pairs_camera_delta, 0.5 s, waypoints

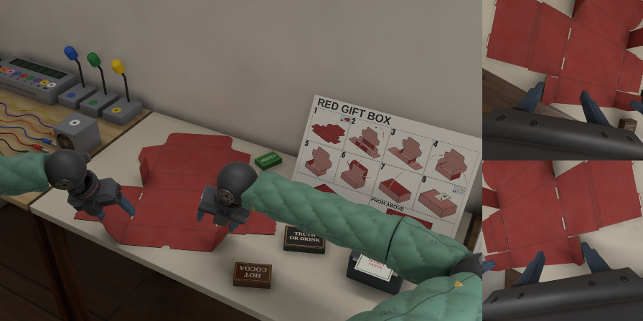R -59 146 1264, -25 48 84, 94 32 10, 70. L -305 129 1289, 34 53 78, 94 -19 -28, 70. Base. Camera 948, -1 -80 -60

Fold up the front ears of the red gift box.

R: position x=-11 y=-8 z=-3 rotation rx=+0.0 ry=-0.9 rz=+1.3 grip=+3 | L: position x=+13 y=-7 z=-7 rotation rx=+0.0 ry=+0.8 rz=-1.2 grip=-1 | base forward=+0 left=+0 turn_left=+0.0
